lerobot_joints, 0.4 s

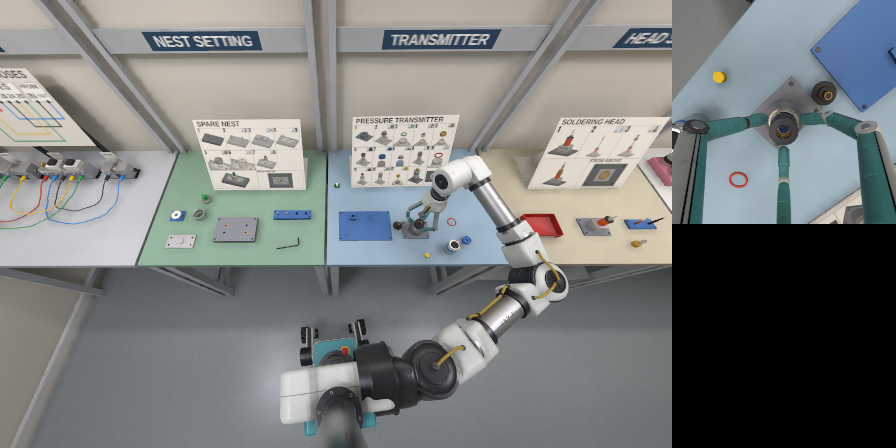R joints 85 70 -66 94 -93 104 -167, 519 -392 926, 0 0 -100, 99 17 0, 48, tips 0 -30 200, 26 15 199, -26 15 200. Torso joints 271. Base. Camera 131 -17 1775, 44 -5 -90, -11 -99 -1
{"j1.pos": 84.8, "j2.pos": 69.9, "j3.pos": -66.3, "j4.pos": 94.1, "j5.pos": -93.3, "j6.pos": 103.5, "j7.pos": -166.9, "grip.pos": 27, "thumb_x.pos": 0.0, "thumb_y.pos": -30.5, "thumb_z.pos": 199.8, "index_x.pos": 25.9, "index_y.pos": 15.2, "index_z.pos": 199.1, "middle_x.pos": -26.3, "middle_y.pos": 15.0, "middle_z.pos": 199.5, "t1.pos": 271.3, "forward.pos": 0.0, "left.pos": 0.0, "turn_left.pos": 0.0}

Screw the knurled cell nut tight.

{"j1.pos": 84.8, "j2.pos": 69.8, "j3.pos": -66.2, "j4.pos": 94.2, "j5.pos": -93.2, "j6.pos": 103.6, "j7.pos": -167.4, "grip.pos": 24, "thumb_x.pos": 0.0, "thumb_y.pos": -24.5, "thumb_z.pos": 199.8, "index_x.pos": 21.9, "index_y.pos": 13.2, "index_z.pos": 200.1, "middle_x.pos": -22.3, "middle_y.pos": 13.0, "middle_z.pos": 199.5, "t1.pos": 271.3, "forward.pos": 0.0, "left.pos": 0.0, "turn_left.pos": 0.0}
